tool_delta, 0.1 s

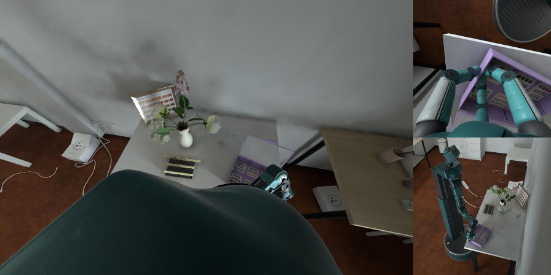R 338 775 131, 0 100 0, -87 0 49, 0, tips 0 -10 151, 5 3 151, -5 3 150. Base. Head 38 58. Camera 809, 0 85 53, 100 0 0

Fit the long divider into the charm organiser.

R500500499500500500500t500503499i496498498m504498498 B500500500
